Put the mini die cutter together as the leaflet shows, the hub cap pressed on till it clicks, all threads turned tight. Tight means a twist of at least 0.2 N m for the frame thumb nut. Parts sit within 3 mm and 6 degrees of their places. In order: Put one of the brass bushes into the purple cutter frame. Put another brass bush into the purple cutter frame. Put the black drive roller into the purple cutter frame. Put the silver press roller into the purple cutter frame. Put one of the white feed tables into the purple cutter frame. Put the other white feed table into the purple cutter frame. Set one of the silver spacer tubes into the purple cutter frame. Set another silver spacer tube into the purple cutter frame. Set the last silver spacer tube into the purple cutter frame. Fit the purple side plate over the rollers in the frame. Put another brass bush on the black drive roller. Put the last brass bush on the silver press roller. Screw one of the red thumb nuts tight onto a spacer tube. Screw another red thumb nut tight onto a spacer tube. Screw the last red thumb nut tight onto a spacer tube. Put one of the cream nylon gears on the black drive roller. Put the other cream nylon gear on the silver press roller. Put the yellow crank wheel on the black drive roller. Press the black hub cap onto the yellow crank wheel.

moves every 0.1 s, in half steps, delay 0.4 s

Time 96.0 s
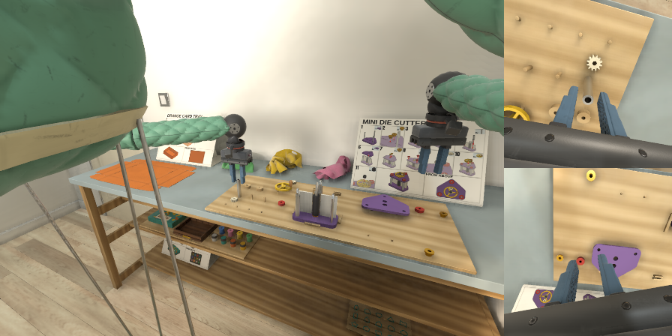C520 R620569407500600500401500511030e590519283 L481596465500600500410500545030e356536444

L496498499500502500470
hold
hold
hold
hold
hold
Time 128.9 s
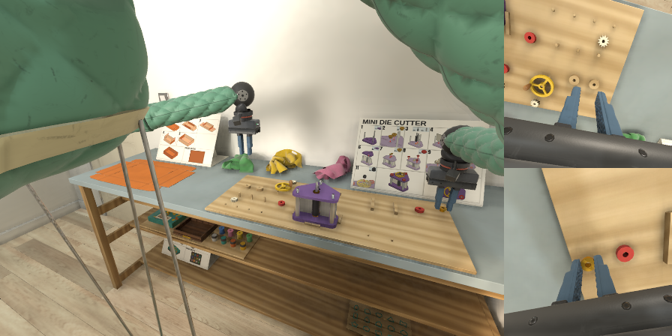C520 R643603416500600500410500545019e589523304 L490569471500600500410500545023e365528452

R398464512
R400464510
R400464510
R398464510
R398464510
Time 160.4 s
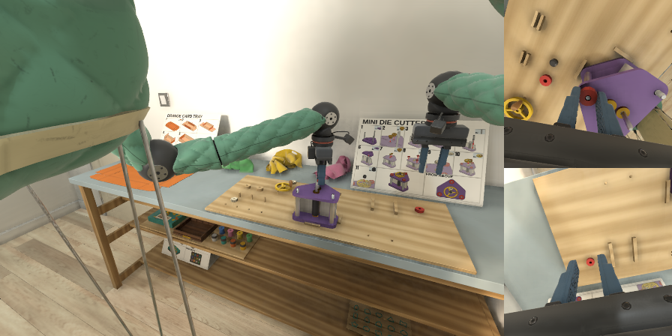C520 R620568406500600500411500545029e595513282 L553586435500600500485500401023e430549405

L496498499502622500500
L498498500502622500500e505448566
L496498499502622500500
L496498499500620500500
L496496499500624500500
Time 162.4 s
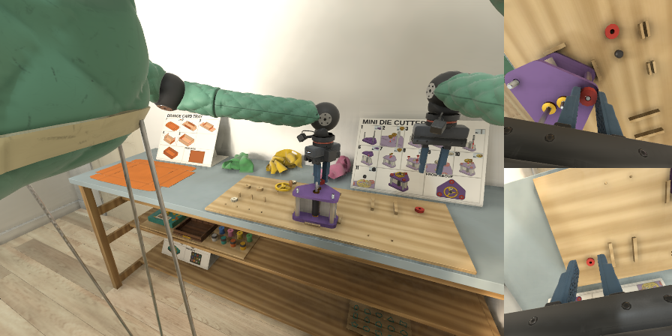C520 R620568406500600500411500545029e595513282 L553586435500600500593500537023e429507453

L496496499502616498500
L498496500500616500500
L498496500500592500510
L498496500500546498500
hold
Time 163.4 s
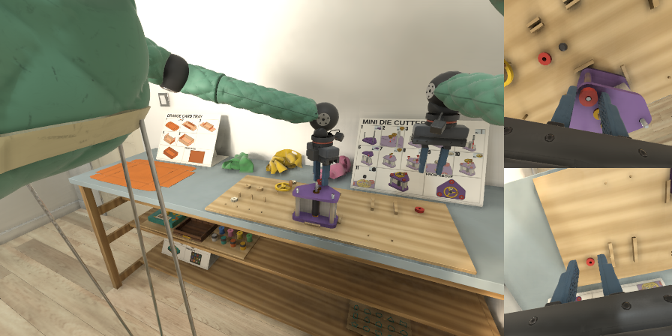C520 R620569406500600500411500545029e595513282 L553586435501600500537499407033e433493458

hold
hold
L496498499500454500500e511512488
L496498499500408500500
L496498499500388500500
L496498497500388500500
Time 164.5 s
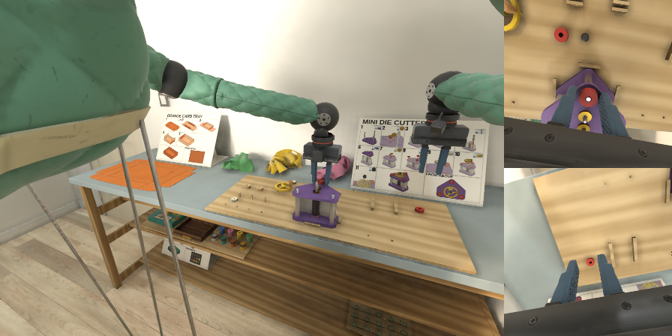C520 R620568406500600500411500545029e595513282 L553586436500600500589500455033e431498457

L498496500500384500500
L496496499500382500500
L496496499500382500500e506540469
L496498497500380500500
L498498498500382500500
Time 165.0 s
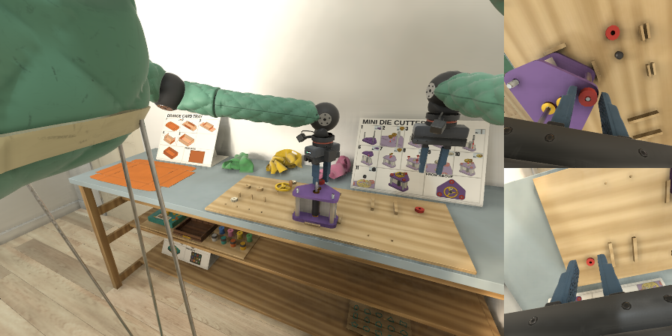C520 R620568406500600500411500545029e595513282 L553586435500600500582500557033e429508452

L498498498500380500500
L498498500500380500500e510538459
L496498499500382500500
L496496499500382500500
L496498497500380500500
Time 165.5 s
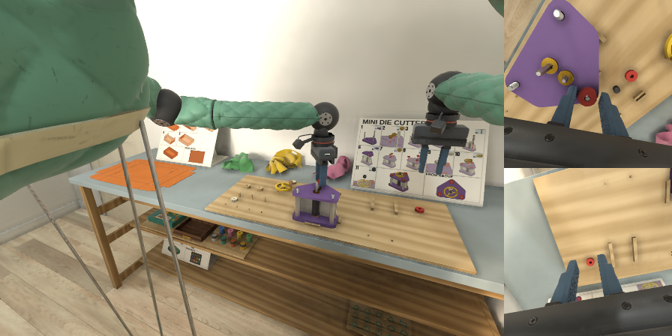C520 R620568406500600500411500545029e595513282 L553586435500600499488501599033e426520445

L498496498502382500500e519538447
L498496498502382500500
L498496500500380500500e520534443
L496500497500382500500
L498498500500382500467
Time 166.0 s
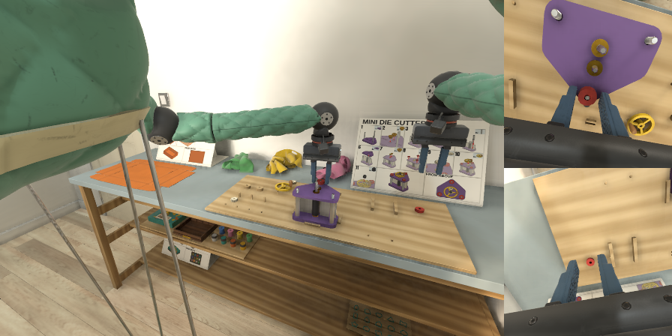C520 R620568406500600500411500545029e595513282 L553586436500600499406501534033e425532434

L496498497502414500500e522520453
L498496498502462500500
hold
hold
hold
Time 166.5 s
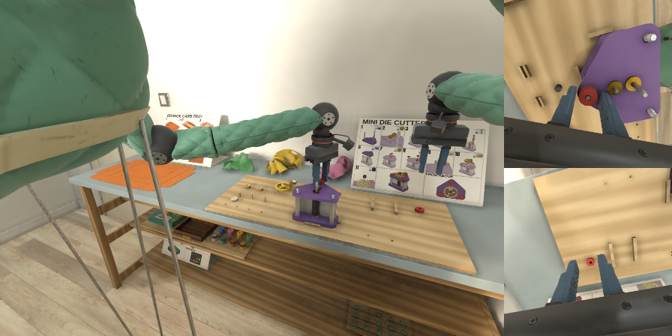C520 R620568406500600500411500545029e595513282 L553586436500600499426500433032e427543418

L498496500500550498500
L498496500500598498500
L496498499500618500500e503452564
L496498499502618500500
L496498499502620498500
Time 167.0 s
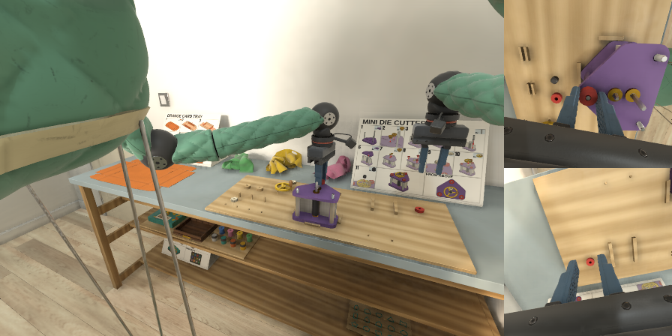C520 R620568406500600500411500545029e595513282 L553586435500600500435500424025e428544416

L496496499500618500500e510448551
L496496499500618500500
L496496499502620500500
L496496499502622500500e516448540
L494496499502620500500
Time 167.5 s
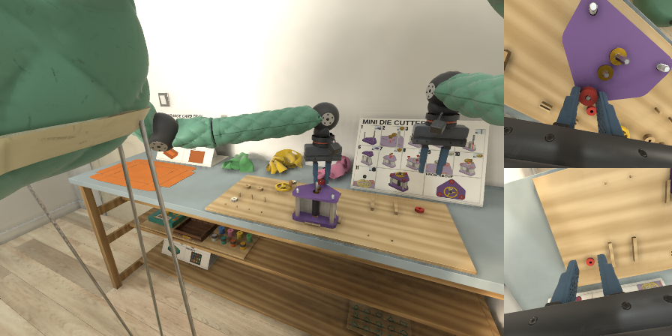C520 R620569406500600500411500545029e595513282 L553586435500600500402500519025e426535430

L494496499502618500500
L494496499502618500500e523448529
L494496499502620500500
L494496501502620500500
L496496501502620500500
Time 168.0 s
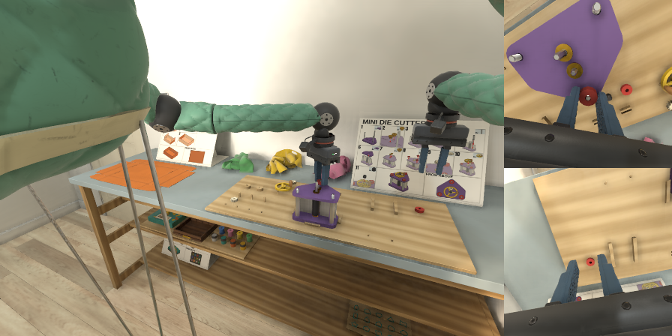C520 R620569406500600500411500545029e595513282 L553586435500600500472500596025e426522443

L496496501502620500500e527454518
L496496501502618500500
L496496501502622500500
L496496501502620500500
L496496499500614500500e525464507
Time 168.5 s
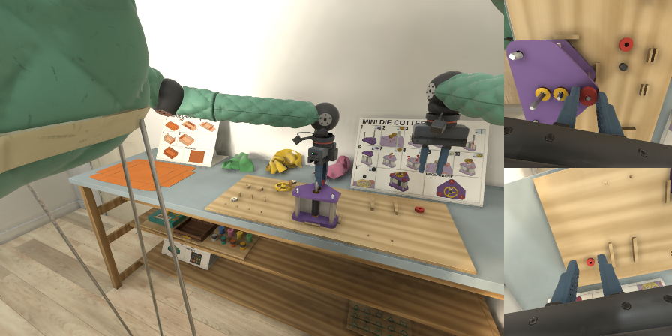C520 R620568406500600500411500545029e595513282 L553586435500600500571500570025e428511451

L496496497500572498500
L496496499500530498500
L496496499500508500500
hold
L496496499500502500510
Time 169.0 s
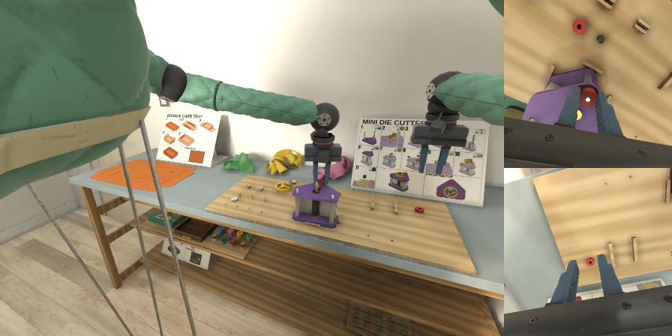C520 R620569406500600500411500545029e595513282 L553586436500600500597500476023e431500456

hold
hold
hold
hold
hold
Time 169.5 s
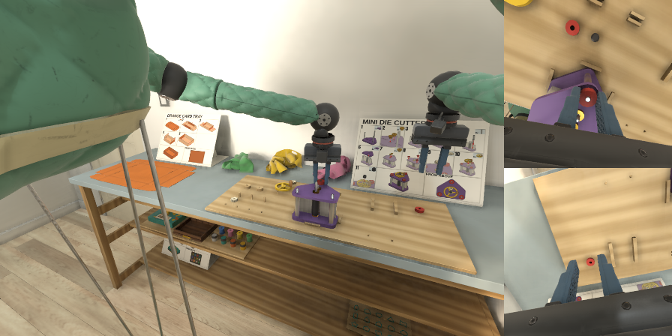C520 R620568406500600500411500545029e595513282 L553586435500600500596500471031e431499456

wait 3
L498494498
hold
hold
L496498499
R498494500 L496494499
R500482502500496500500 L496468499
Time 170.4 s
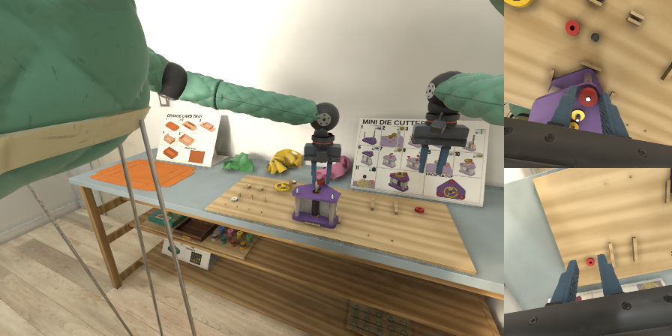C520 R620568406500600500411500545029e595513282 L553586435500600500595500470033e431499456

R503474507500492500500 L491444502500496500500
R509498516500486500500 L480444510500480500500
R513534525500478500512 L464458517500462500500
R518564532500472500500 L445474530500442500500
R523576535500468498500 L431482537500426502500e445512519
R525580536502468498500 L425488540498420502500e437516518
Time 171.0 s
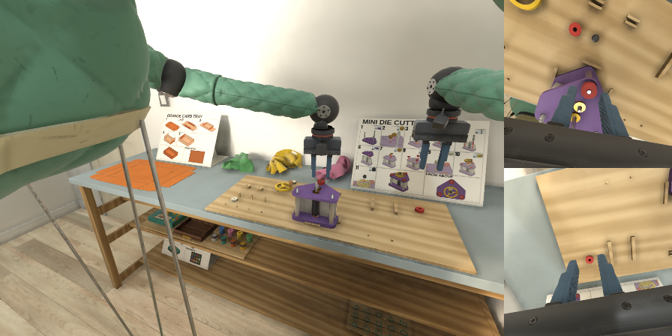C520 R621566408500600500409500541029e596512282 L552579436500600500596500473033e430496458

R525580536502466498500 L422486541498416500500
R524576533500468498500 L420486541500414500500
R520566531500472498500 L423486539500414500500
R516554524500478500500 L423486539500414502500
R511538517502484498500 L422486543500412502500
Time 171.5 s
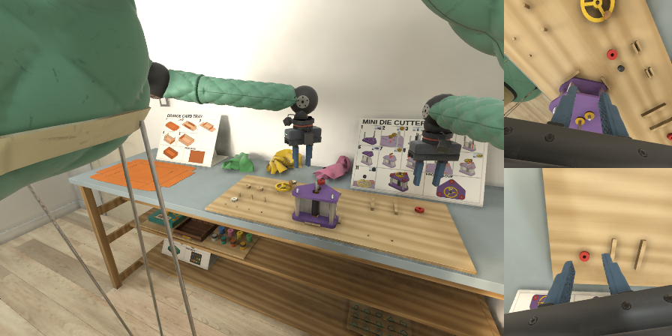C520 R627585417499600500401499516041e593517293 L536574445500600500594500533033e415497465

R505518507502492498500 L424486542500414500500e434518501
L420488541500414500500
L420488541500414500500
L423494539500416500500
L427496540500418502500
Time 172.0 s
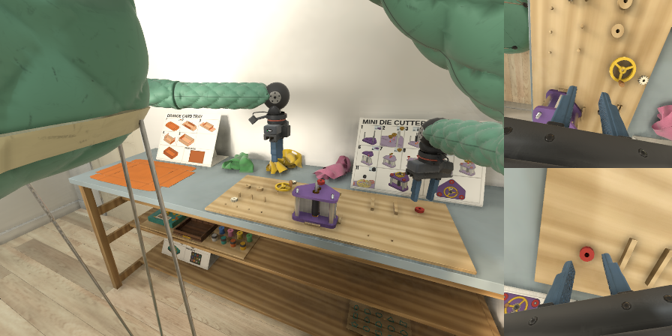C520 R632600424500600500400500495041e590522305 L517571456500600500543500591033e392504467

L431498537500424502500e449516490
L445498530500440500500
L461496523500456500500
L478498508500478500500
hold
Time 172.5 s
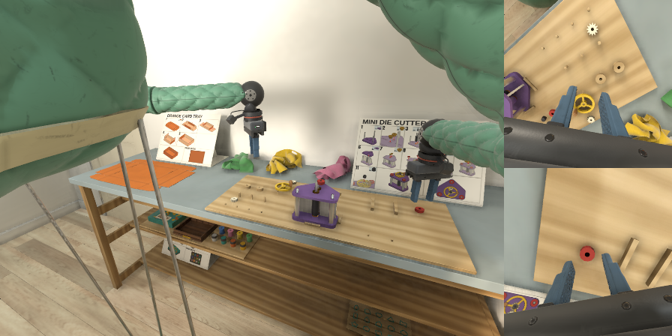C520 R632600424500600500400500494041e590522305 L497569467500600500467500594033e371510466

hold
L498496500500500500500
R498498500
R496512499
R496526497 L496498499
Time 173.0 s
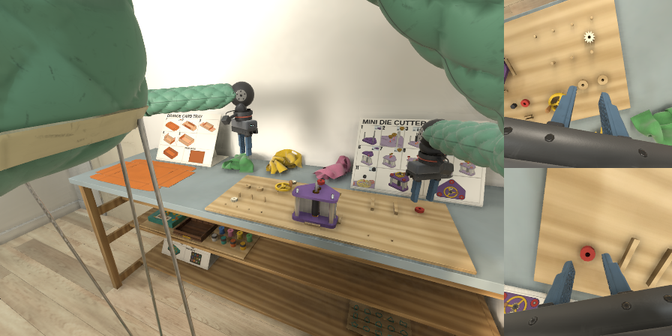C520 R632601424500600500400500494041e590522305 L490569471500600500443500582033e363512464

R496532497498498500500
R498528500
R498520500
R498512498
R498504498
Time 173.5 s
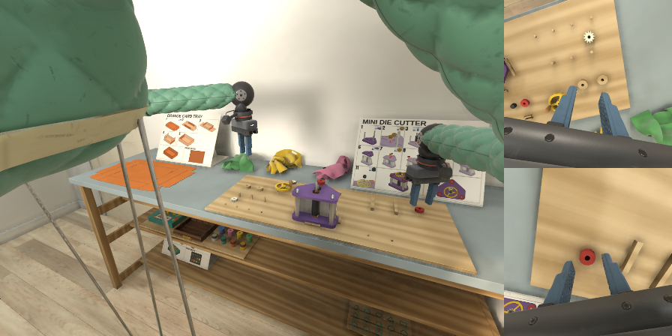C520 R632605424500600500400500494041e589523306 L490569471500600500443500582033e363511464

R496500499
hold
R496496499500500498460
R498496498
hold
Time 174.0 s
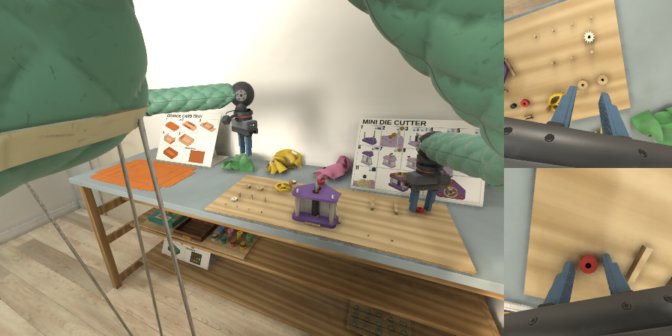C520 R632610424500600499400500494041e587524308 L490569471500600500443500582033e363511464

hold
hold
hold
hold
hold
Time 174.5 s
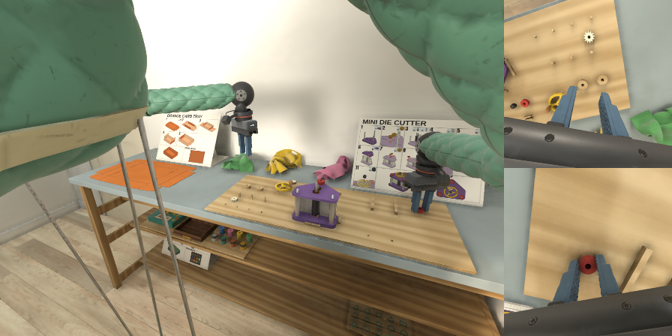C520 R632610424500600499400500493025e587525308 L490569471500600500443500582033e363511464

R490470498500496500500
R480446496500490500500
R457442491500476500500
R431450486500462502500
R412456482500452502500
R404456480500446502500
R402458480500444502500
R402458482500444502500
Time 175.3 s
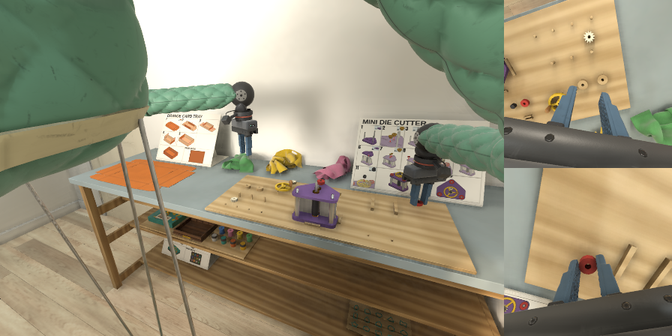C520 R628602423501600500401501485025e590522304 L490569471500600500443500582033e363511464

R404456482500444500500
R400458482500444500500
R398458479500442500500
R398462481498442502500
R400466482498442502500
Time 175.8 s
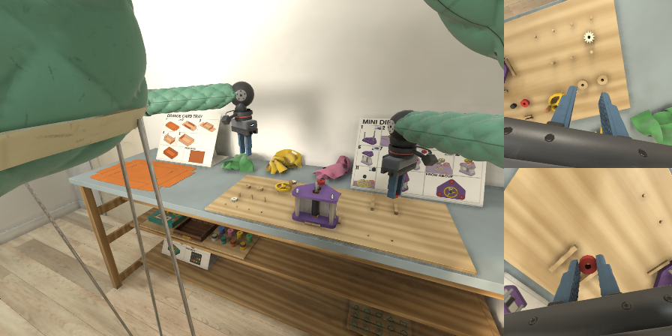C520 R603591419500600500420500441025e593517293 L490569471500600500443500582033e363511464

R398470481500442502500
R400474482500444500500
R409480484500448500500
R427484487500458502500
R443488488500470502500
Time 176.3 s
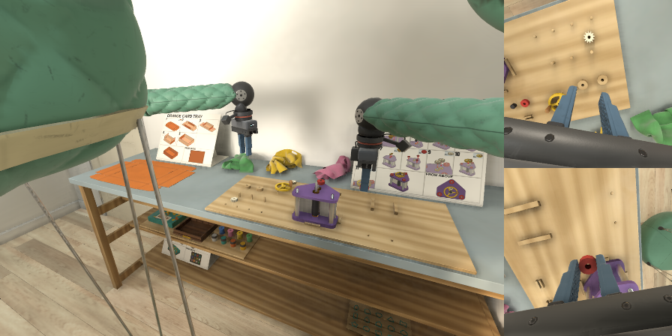C520 R577582414501600500460500408025e596512289 L490569471500600500443500582033e363511464

R469492494500484500500
hold
hold
hold
hold
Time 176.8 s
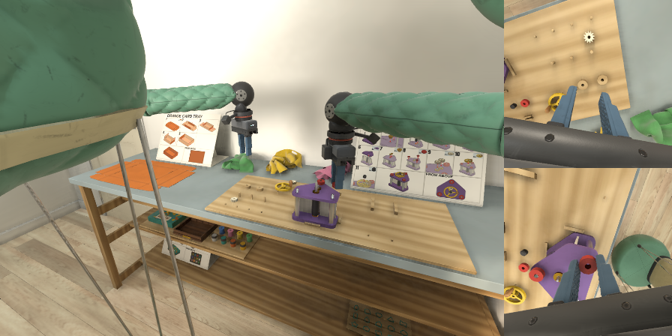C520 R556577410500600500502500400025e597512290 L490569471500600500443500582033e363511464

R496512499
R496526501
R498528502
R498520500
R496516497
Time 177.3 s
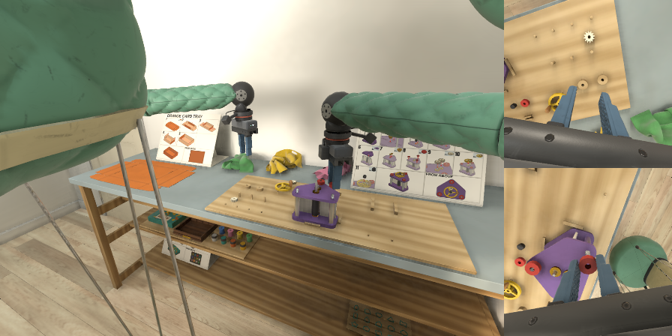C520 R555577410501600500504500400025e597512291 L490569471500600500443500582033e363511464

R496516497
R496518497
hold
R498502500
hold
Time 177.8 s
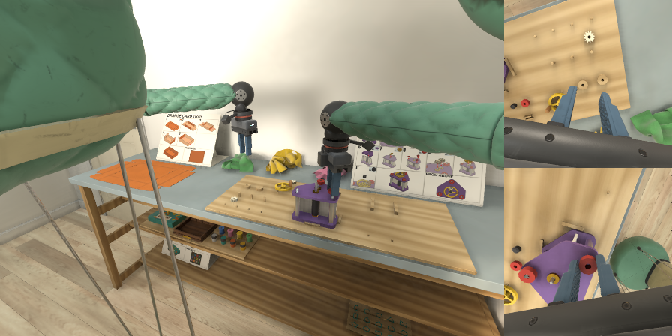C520 R555583410501600500504500400025e595514291 L490569471500600500443500582033e363511464

R498498500500508500500
R498498500500546500500
R498498500500586500500
R498498500500608500500
R498498500500612500500
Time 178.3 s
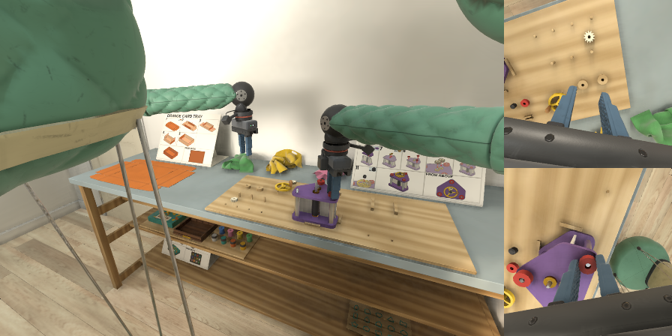C520 R555585410501600500503500400024e595515291 L490569471500600500443500582033e363512464

R498498500500616500500
R498498502500616500500
R498498502500616500500
R496498501500616500500
R496498499500612498500e434568501
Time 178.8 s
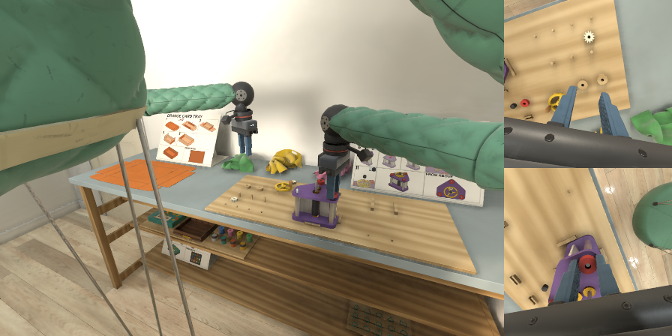C520 R555585410500600500429500429024e589522289 L490569471500600500443500582033e363512464

R496498499500612498500
R496498499502616500500
R496498501502616500500
R496498501500614500500
R496498501502614500500
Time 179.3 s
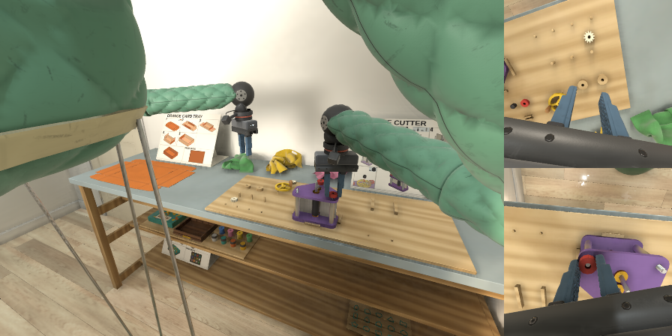C520 R555585410500600499403501525024e576536286 L490569471500600500443500582033e363512464

R496498501502614500500
R496498501502616500500
R494498501502614500500
R494498501502616500500
R496498501502612500500e381546551
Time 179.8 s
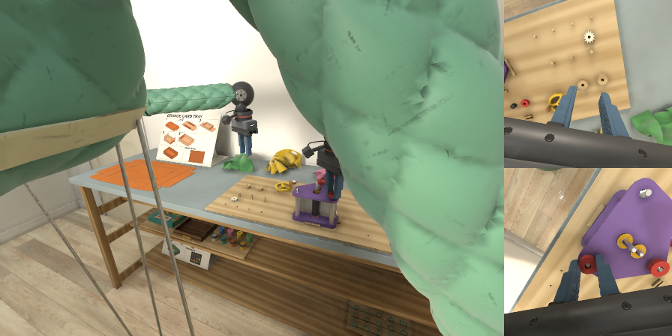C520 R555585410500600499473500596023e554554286 L490569471500600500443500582033e363512464

R496498501502608500510
R496498501502570500500
hold
R498498500
hold
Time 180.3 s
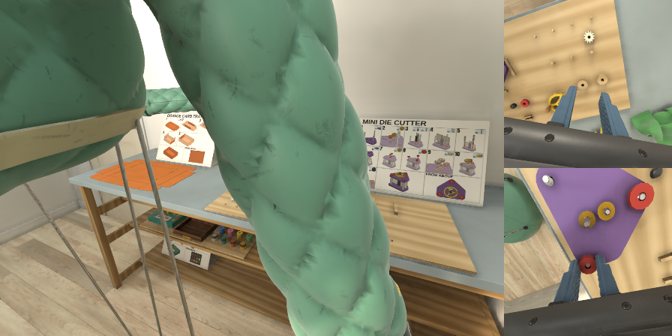C520 R555585410500600500568500573023e524568293 L490569471500600500443500582033e364512464

hold
hold
hold
R498496500500452500500e564484488
R498496500500402500500
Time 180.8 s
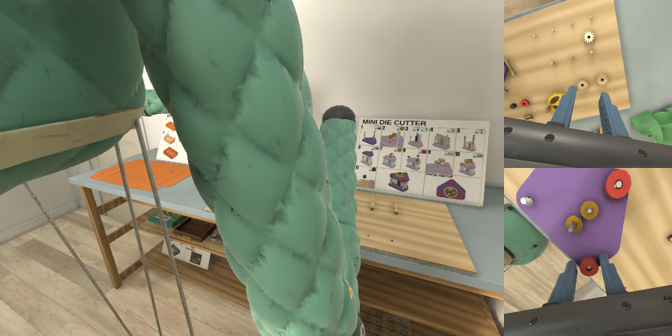C520 R555585410500600501582500558033e514572297 L490569471500600500443500582033e364512464

R503496496500382500500
R503498496500378500500e634442472
R501498496500378500500
R499496496500380502500
R498494498500376502500
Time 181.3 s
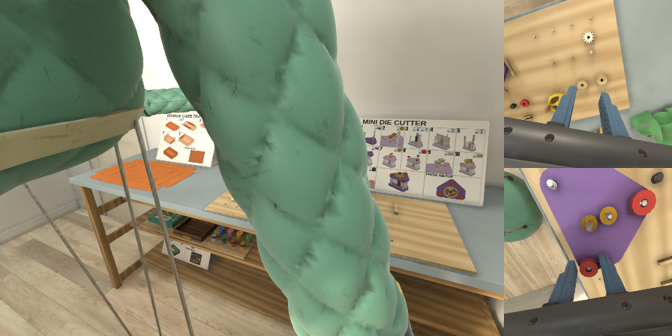C520 R554585411500600500549500587033e525568293 L490569471500600499443501582033e364512464

R498496500500376502500
R498496500500376502500
R498496498500380502500
R498496498500380502500
R498496500500376502500
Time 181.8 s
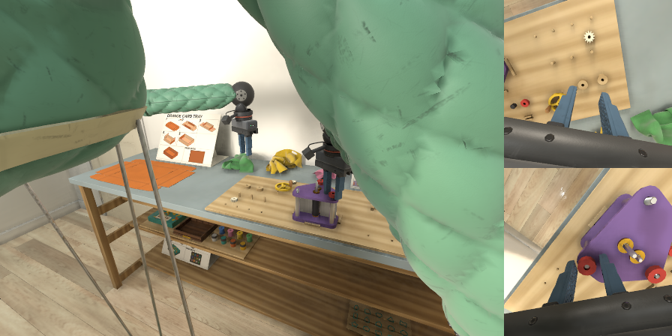C520 R555585410500600499443501582033e557552286 L490569471500600500443500582033e364512464

R498496500502376502500
R498494498502382502500
R498494498500382500500
R498496500500380500500
R498496500500378500500
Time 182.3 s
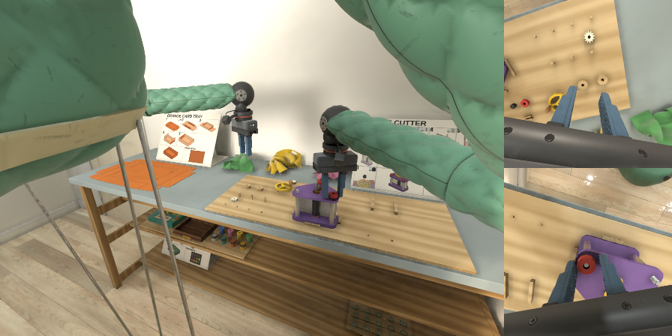C520 R555585410500600499401500485033e579533287 L490569471500600500443500582033e363512464

R498496500500380500500
R496496497500380502500
R496496497500378502500
R498496498500384500500
R498496500500384500500
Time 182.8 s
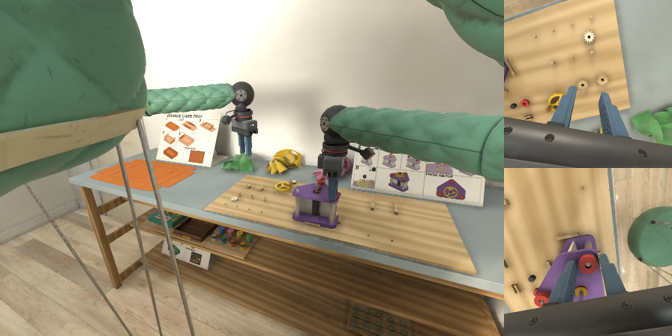C520 R555585410501600500468500405033e592518290 L490569471500600500443500582033e363512464

R498496500500384500500
R498496500500386502500e512480519
R496496499500384502500
R496498499500386500467
R498496498500420500500
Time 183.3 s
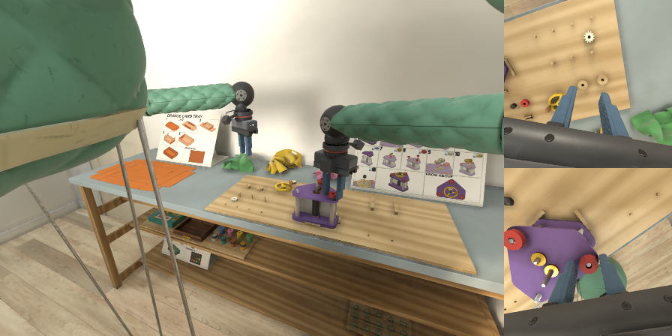C520 R555585410501600500569499428033e599508294 L490569471500600500443500582033e363512464

R498496498500464500500
hold
hold
hold
R496496499500546500500
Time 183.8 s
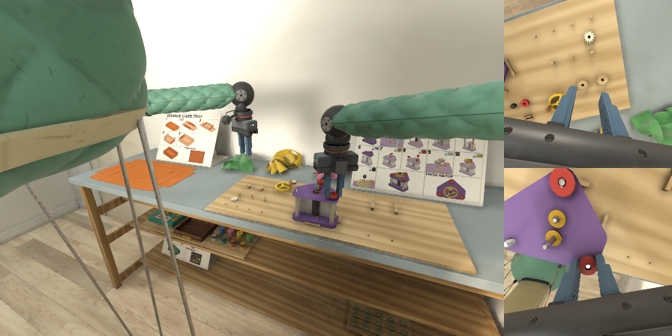C520 R555585410500600500600500508024e603501297 L490569471500600500443500582033e363512464

R496496499500594500500
R496498499502616500500
R496498499500616500500
R494496499500616500500
R494496499500618500500
R494496499500618500500
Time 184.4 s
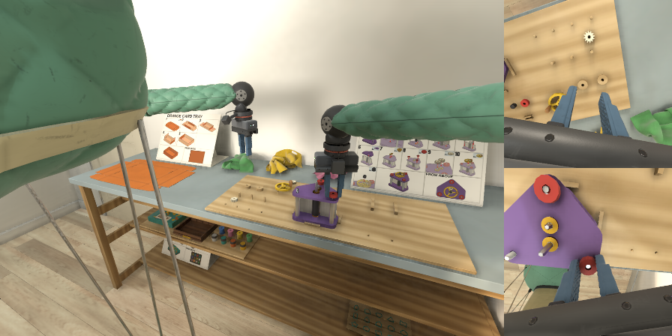C520 R555585410500600500597500477023e602503296 L490569471500600500443500582033e363512464

R494496501500620500500e468550496
R494496501500620500500
R494496501500620498500
R494496501500622500500
R493496503500620500500
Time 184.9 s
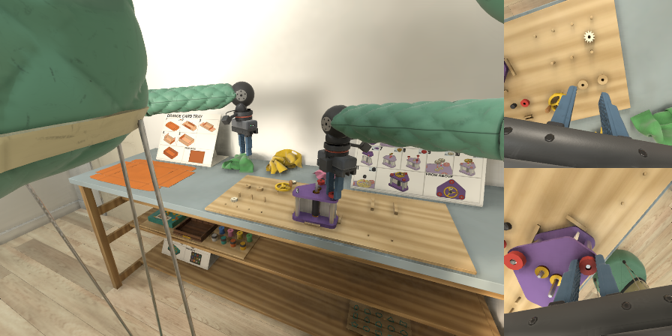C520 R556585410500600500527500404023e597511292 L490569471500600500443500582033e363512464

R495496503502622500500
R495496503502622500500e444564497
R495494503502620500500
R496494501502624500500
R496496501502620498500
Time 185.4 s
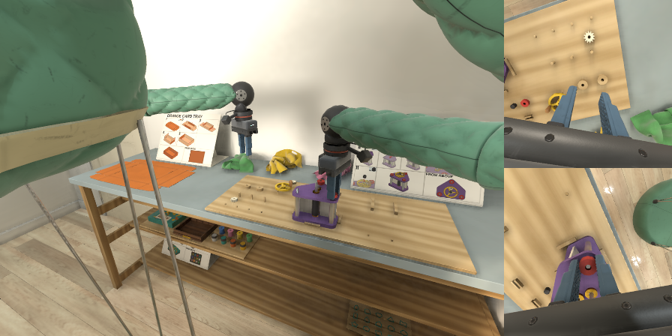C520 R555585410501600499426500432023e589523289 L490569471500600500443500582033e363512464

R496494501502622498500
R496494501500622500500
R498494502502622500500
R498494502502624498500
R496494501500622498500
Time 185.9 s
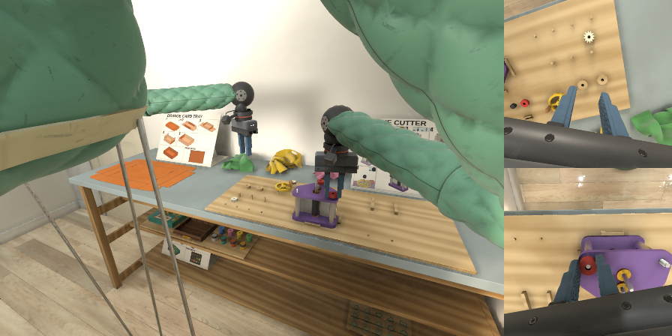C520 R555585410500600499406500535023e574538285 L490569471500600499443500582033e363511464

R496494501500620498500
R496496501502620498500
R496494501502624500500
R496494499502620500510
R496494499502586500500
